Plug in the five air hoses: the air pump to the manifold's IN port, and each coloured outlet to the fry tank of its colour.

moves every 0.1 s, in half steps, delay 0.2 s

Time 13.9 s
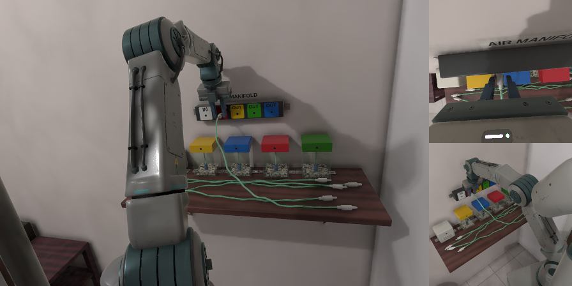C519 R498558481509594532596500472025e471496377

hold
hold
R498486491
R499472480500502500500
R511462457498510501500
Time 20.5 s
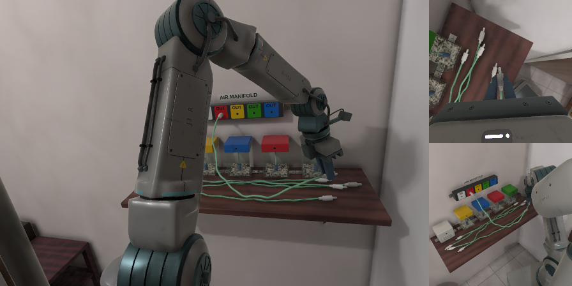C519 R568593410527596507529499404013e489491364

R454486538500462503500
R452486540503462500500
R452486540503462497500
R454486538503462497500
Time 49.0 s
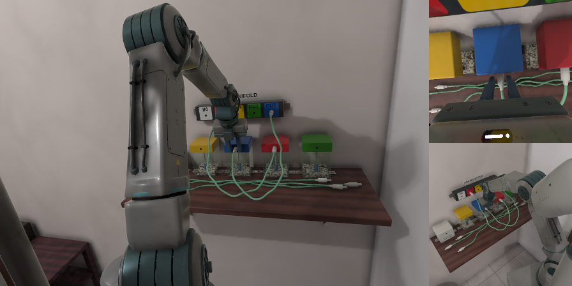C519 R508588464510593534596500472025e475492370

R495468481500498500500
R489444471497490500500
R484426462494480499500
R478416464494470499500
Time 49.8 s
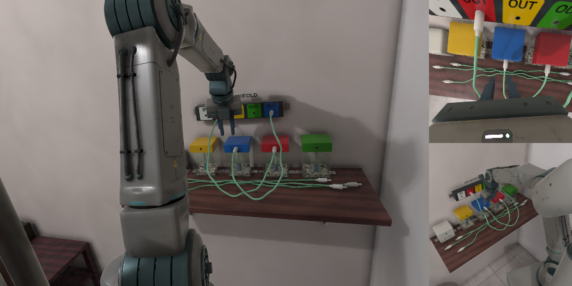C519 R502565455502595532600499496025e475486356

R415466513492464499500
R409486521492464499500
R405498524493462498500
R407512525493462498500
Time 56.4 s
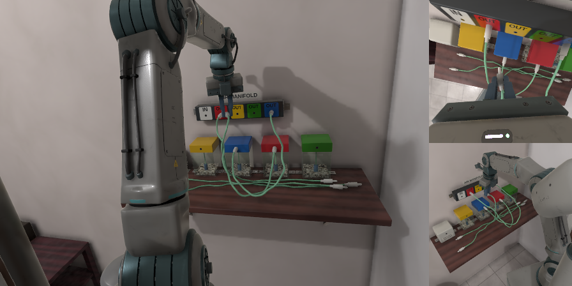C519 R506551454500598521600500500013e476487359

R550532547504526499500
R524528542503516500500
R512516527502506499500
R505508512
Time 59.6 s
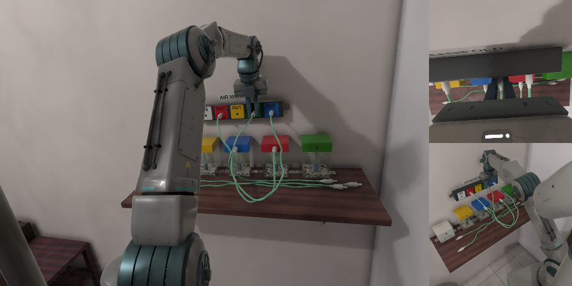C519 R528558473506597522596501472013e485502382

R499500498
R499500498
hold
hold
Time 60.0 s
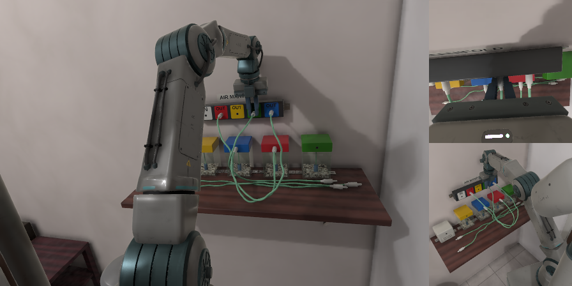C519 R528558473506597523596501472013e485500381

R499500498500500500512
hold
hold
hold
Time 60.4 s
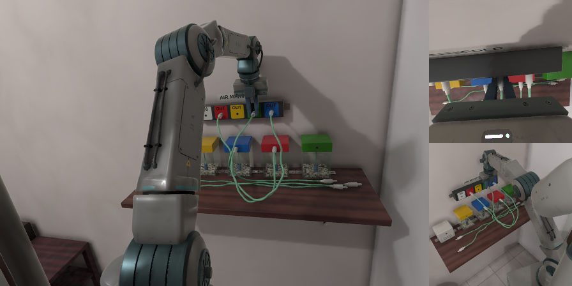C519 R528558473506597523596501472013e484500381

hold
hold
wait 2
R500486490
R498470478
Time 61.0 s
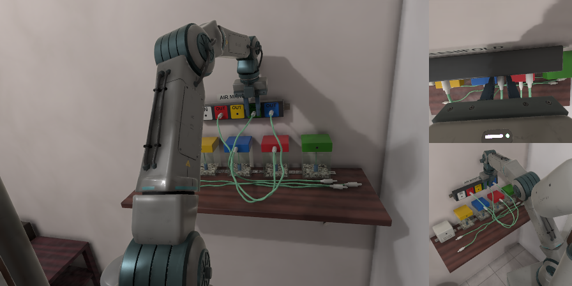C519 R528558473506597523596501472025e484500381

R507458461500510500500
R519458445498522501500
R536470439497532503500
R548486439497538503500
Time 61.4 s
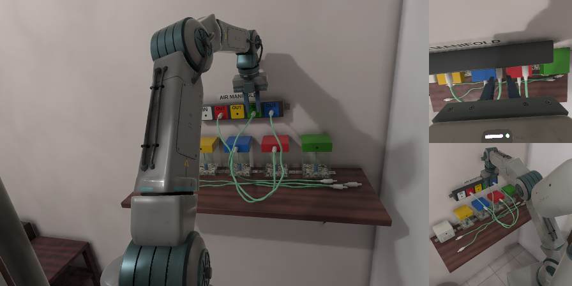C519 R528553468507597522595501470025e484497377

R555500441497540503500
R559508443497538503500
R561512445497538503500
R560516447497540503500e506500501
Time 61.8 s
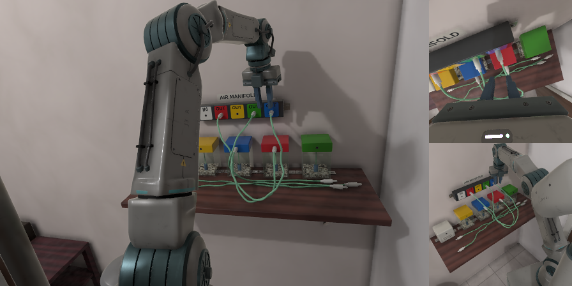C519 R538549455510598518584501446025e484493370

R560518450497540503500
R560524453496538501500
R564530455496538501500
R561536460498538501500
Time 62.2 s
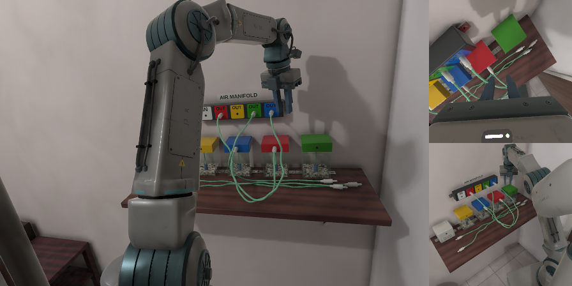C519 R550552444513598513565501424025e485493370

R557544466500538500500
R555548470502540499500
R555552475505540496500
R553558479503538495500
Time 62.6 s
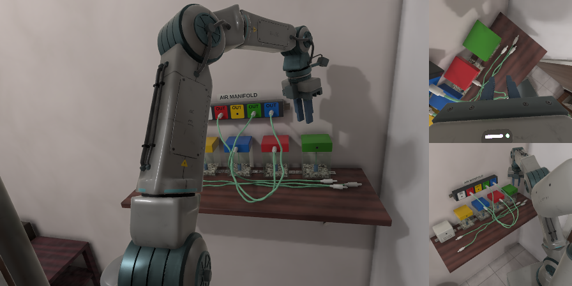C519 R564560435515599507540501408025e489495372

R550560485503538495500
R546564490503538497500
R542568491503538497500
R538570492505538496500
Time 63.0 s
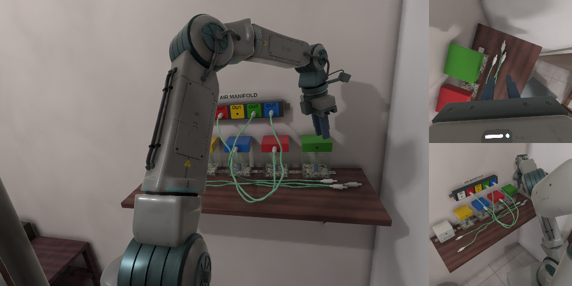C519 R575572431519598504512502401025e493499377

R532572494503538495500
R526574497503538495500
R518576500503532497500
R513570503503524497500e507538536
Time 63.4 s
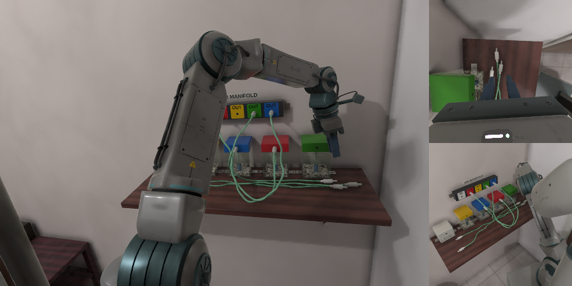C519 R583587429523597501483505402025e497506384

R507552502502514499500
R500534503
R500516500
R500508500
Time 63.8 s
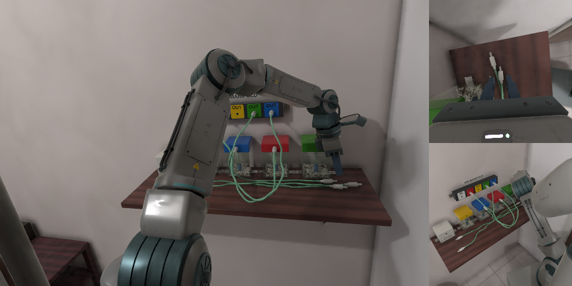C519 R586602429524597498465506407025e499514392

hold
hold
hold
R498506501500498500497
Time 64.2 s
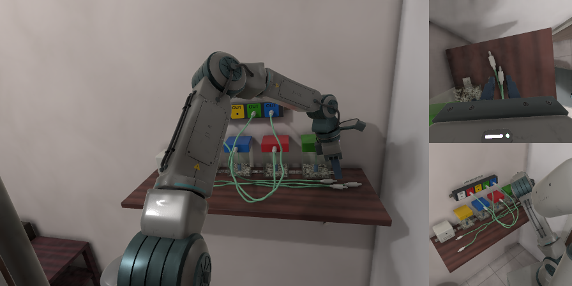C519 R586604429524597498465507407025e499515392

R500516503
R500526503
R500532503499498498500
R500532503
R500530503
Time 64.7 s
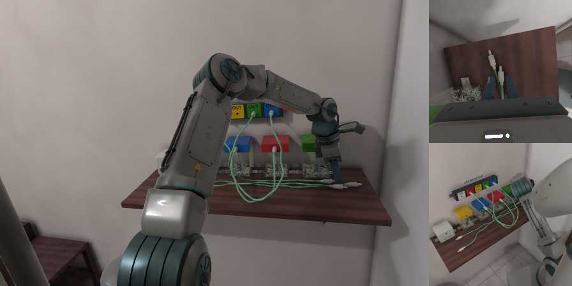C519 R586608430524597498466507406022e500516393

R501520502
R500512500
R498506491
R494504484
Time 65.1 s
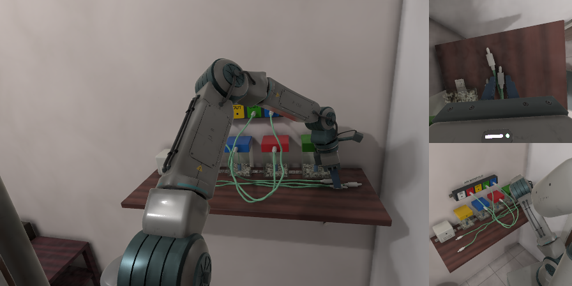C519 R586614430525597497466506406022e500519395

R493500482
R494502484
R497508490
R499512496
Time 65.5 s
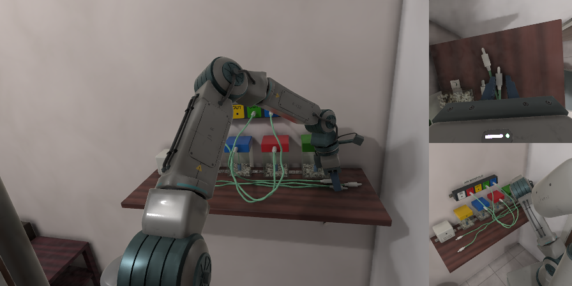C519 R585615427525597498466506406022e500518394

R500510500
R500508500
R500506500500500500478
hold
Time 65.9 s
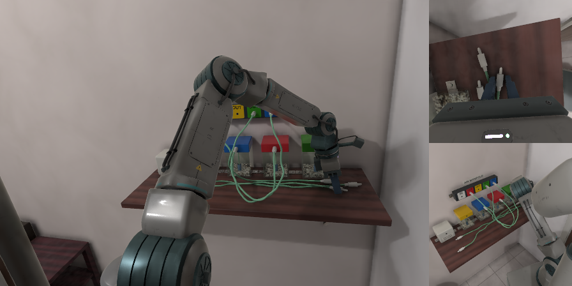C519 R585616426525597498466506406022e500517394

hold
hold
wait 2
R500492500
R499474498
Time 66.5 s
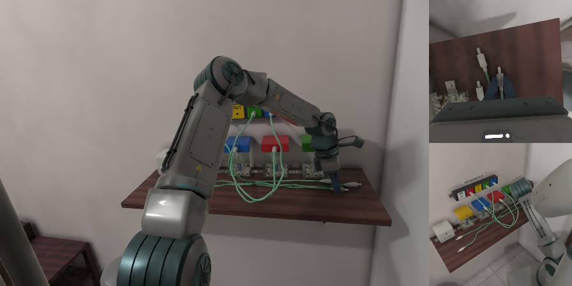C519 R585616426525597497466506406013e500517394

R495442494500490500500
R489418493498478501500
R480408498497470503500
R470410504495464504500
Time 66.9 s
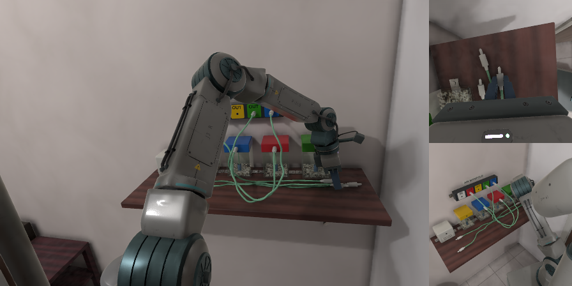C519 R584610426525597498469506405013e499514391

R459412510495462504500
R453414513497462503500
R447420518497462503500
R441424520495462504500
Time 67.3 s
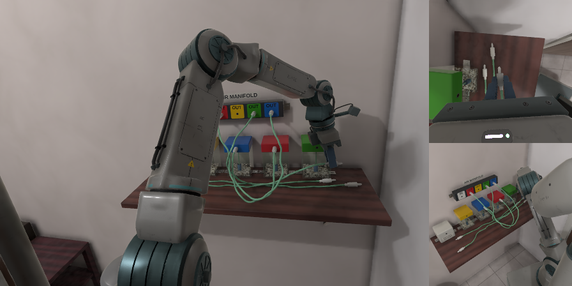C519 R578591426523597502494504400013e494503382

R440426521495462504500
R438426523497462503500
R435432525498462504500
R431436526497464505500
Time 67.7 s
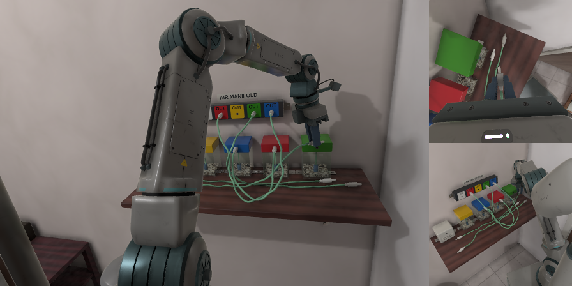C519 R566574431520598506523501403013e488495373

R425444528498464501500
R421452529502462499500e469482471
R416460533503462497500
R414468535503462497500
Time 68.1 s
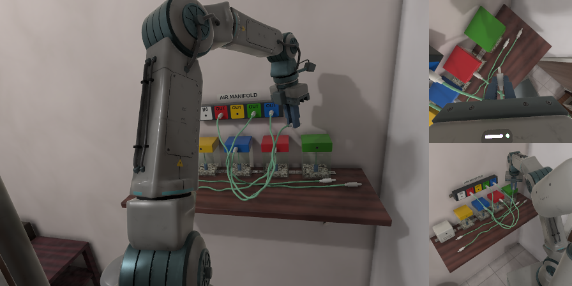C519 R551560437516598509549500413013e483491366

R413478536503462497500
R410484536504462499500
R411490540504462499500
R413496546503462497500
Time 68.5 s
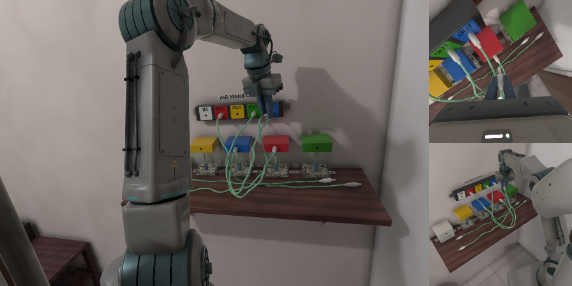C519 R533553444514598516572501430013e477487360

R421504555503462497500
R431512565503464497500
R460522567504468499500
R486530561504472499500
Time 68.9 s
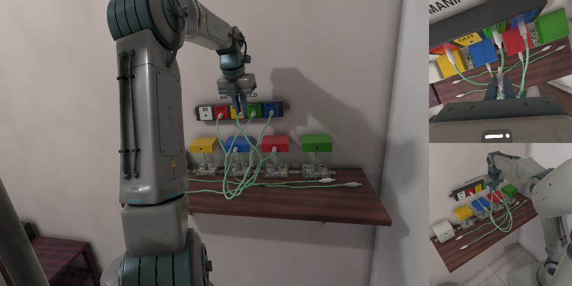C519 R514552454511597522589501454013e474487359

R503524544503482500500
R505516527502494499500
R503508513
R502502506
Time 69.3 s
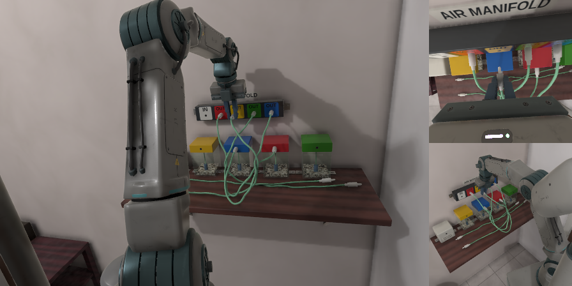C519 R509557466507596526596501472013e475491368

hold
hold
hold
hold
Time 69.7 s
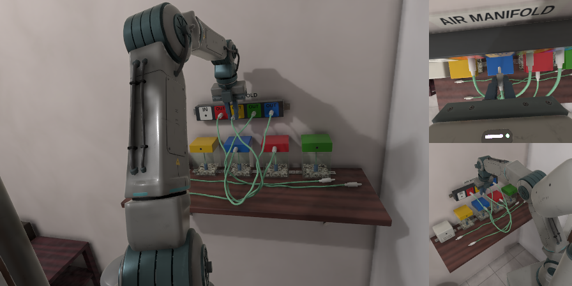C519 R510558468507596527596500472013e475492370

R504500505
R507500512
R510500518
R509500521
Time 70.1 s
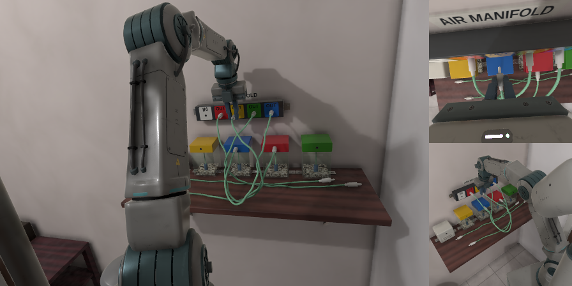C519 R510558469507596527596500472013e475493371

R507498518
R504500515
R503498513
R505500512
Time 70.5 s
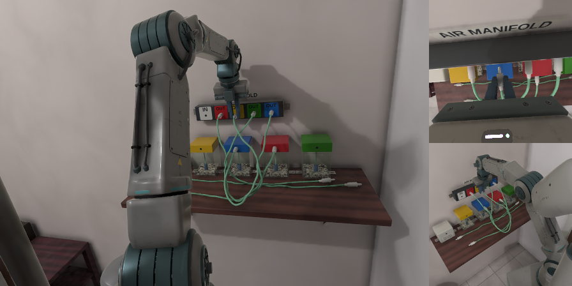C519 R512558473507596526596500472013e476495375

R504500515
R505498519
R506498523504500499500
R507500528507500496500
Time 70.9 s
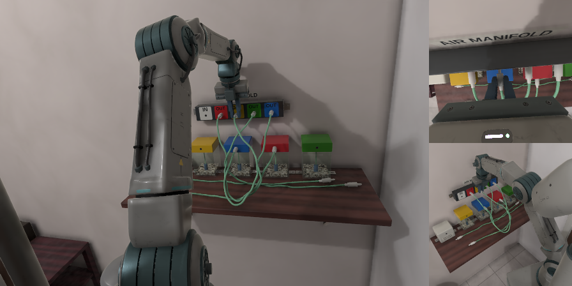C519 R513558475507596526596500472013e477497377

R508500532510500497500
R510500534
R509500529509500498500
R509500529510500497500
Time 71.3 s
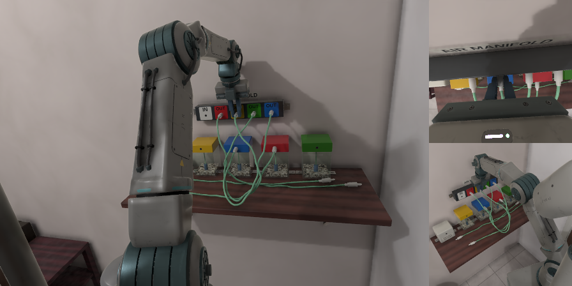C519 R513558477508596526596500472013e478499380

hold
hold
R507500521509500498500
R503500510506500498500
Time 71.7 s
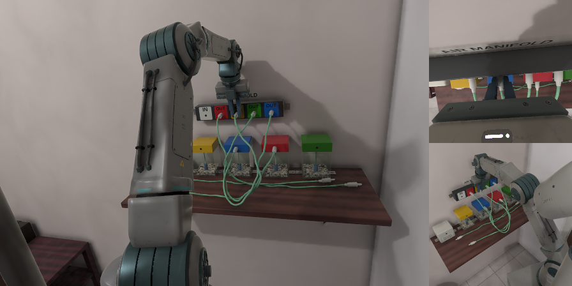C519 R513558477507596526596500472013e478499381

R501498504504500499500
R500498497502500499500
R499498496
hold
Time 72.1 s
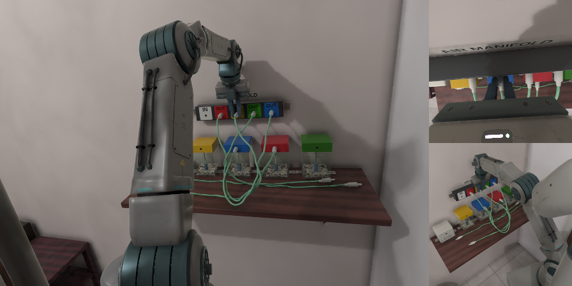C519 R513558477507596526596500472013e478498380

hold
R500498497500500500512
hold
hold
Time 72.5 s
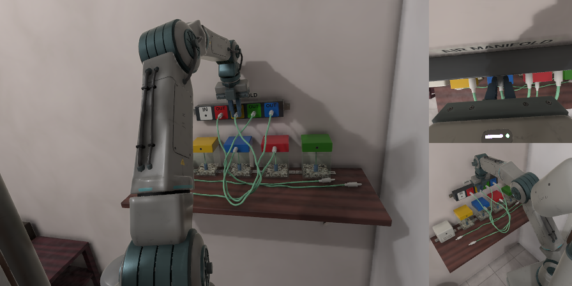C519 R513558477508596526596500472013e478498379

hold
hold
hold
R498486491
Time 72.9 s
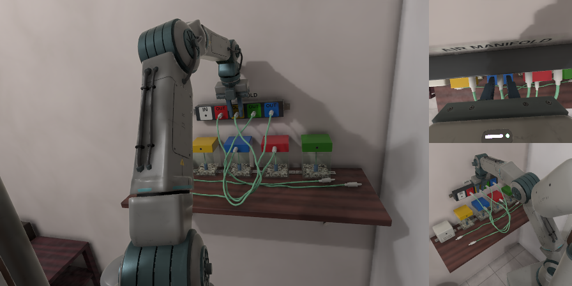C519 R513558477508596526596500472025e478498379

R492470481500498500500
R475458466500490500500e485478466
R457456458498480501500e480472454
R439468457497470500500e484470449
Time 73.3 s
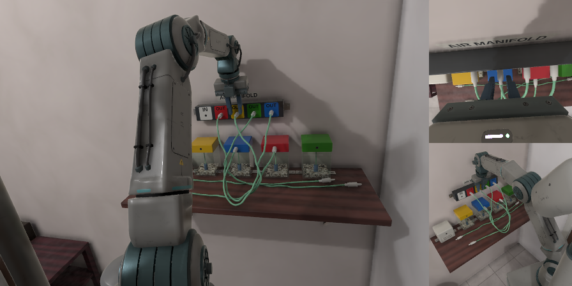C519 R512554474507596527597500474025e477496377

R428484461497464500500
R424498464497462500500
R421506467497462500500
R420512470497464500500
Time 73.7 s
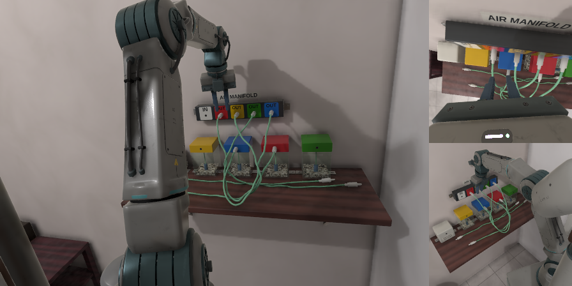C519 R498548465501596526600500497025e474490366

R420514473497464500500
R420518473497462500500
R422522471497462500500
R426532473498462501500
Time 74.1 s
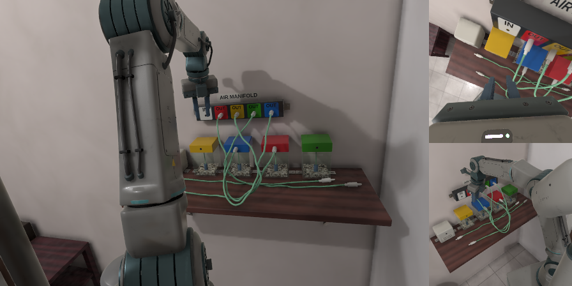C519 R481551459495597524597499524025e471487359

R431542476500464503500
R439554480503464503500
R449564482504462505500
R462572485504462505500
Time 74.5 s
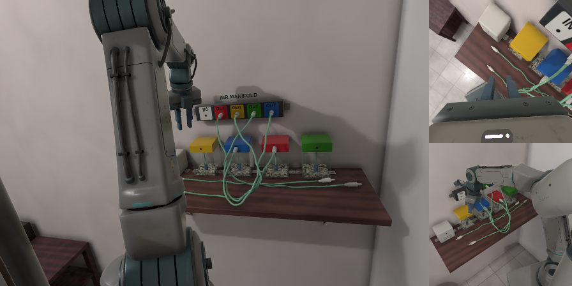C519 R465559454487597521587500550025e470485355

R474578490504464505500
R479582494504464505500
R483584496504464505500
R488584495504462505500
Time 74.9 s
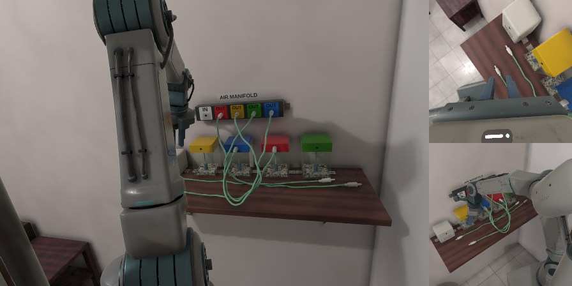C519 R457575451479596519569501572025e470486356

R489582496504464505500
R493580498503470503500e507522546
R495574497503476503500e506524545
R496556498
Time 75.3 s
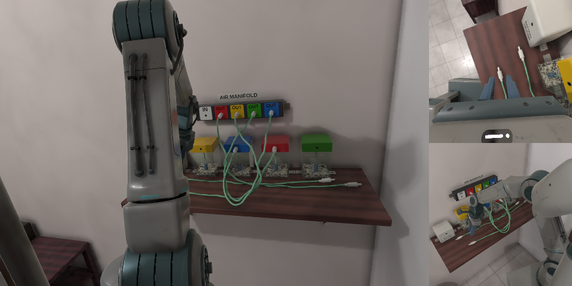C519 R455593450470594515548501588025e472490365

R500534500
R500516500500500500500
hold
hold
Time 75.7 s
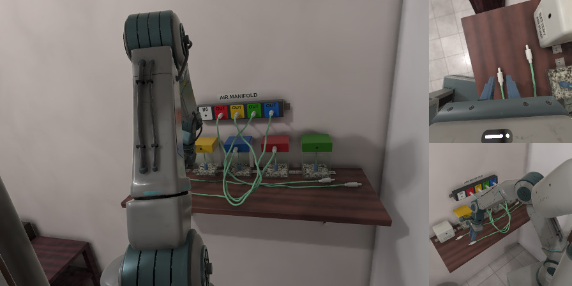C519 R454604450468594513541501591025e473493372

hold
R500500500
R500502500
R500510500500498500500
R500520500500496500500
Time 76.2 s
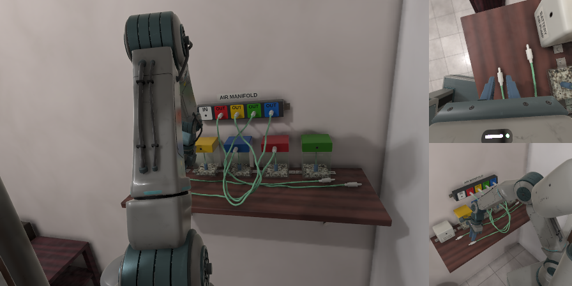C519 R454604450468594513541501591025e473494373

R500532500500496500500
R499540498500494500500
R499540498
R500536500
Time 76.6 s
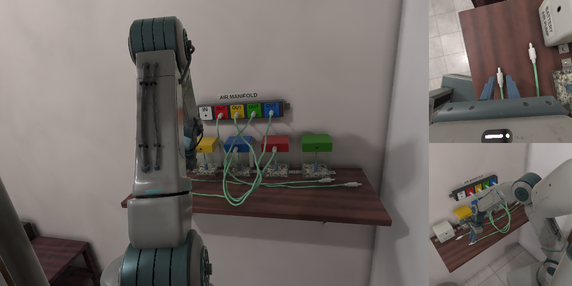C519 R454609450468594512538501592025e474495375

R500524500
R500514500
R499506498
hold
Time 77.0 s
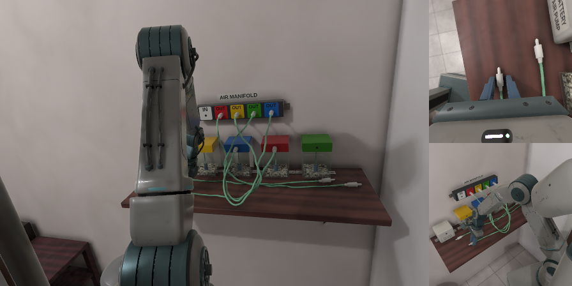C519 R454616450468594512537501593025e475498380

hold
R499504498500500500475
hold
hold
hold
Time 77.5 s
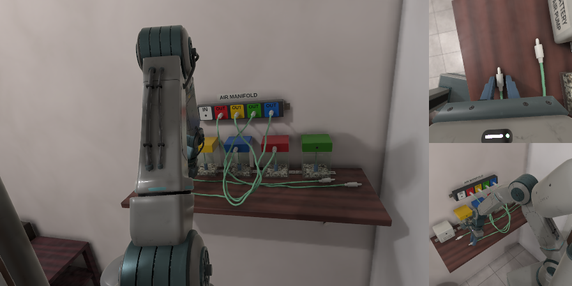C519 R454616449468594512537501593013e475498380

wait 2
R501490502
R501474502
R500458500499510498500
R500454500497522497500
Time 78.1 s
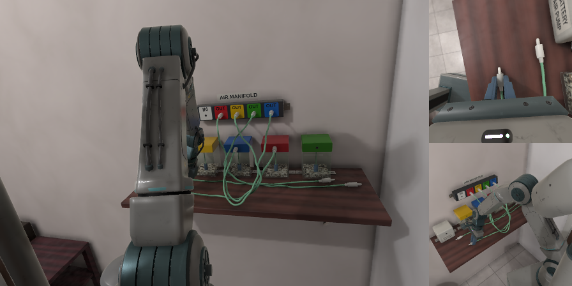C519 R454615449468594512537501593013e475498379

R500458500497530497500
R503464500497534497500
R506466501496536495500
R505466503496538495500
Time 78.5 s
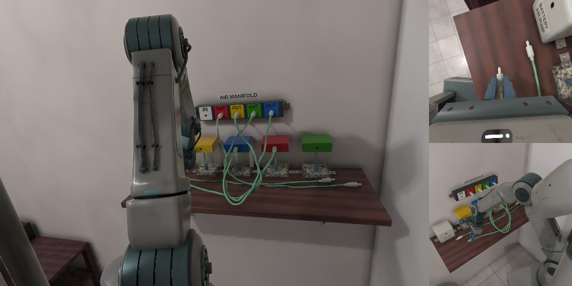C519 R454607450471595515549501587013e472494373

R507466505496538495500
R511466504496538495500
R512468505496538495500
R514470504497538497500
